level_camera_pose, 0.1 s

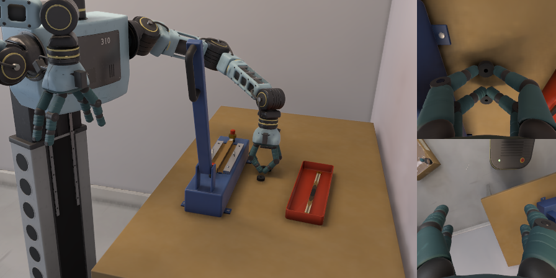R -269 336 854, 0 100 0, 57 0 82, 112, tips 19 -66 131, 19 66 131, -19 66 131, -19 -66 131. L 192 622 1278, -3 99 -12, 97 0 -26, 19, tips 19 16 131, 19 -18 131, -19 -7 127, -19 7 127. Base. Camera 640, 1 38 92, 100 -3 0
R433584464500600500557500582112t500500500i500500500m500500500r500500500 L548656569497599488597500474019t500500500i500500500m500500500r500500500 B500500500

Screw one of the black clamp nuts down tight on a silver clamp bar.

L548651569497599488597500474004t500491497i500514495m500501499r500499499
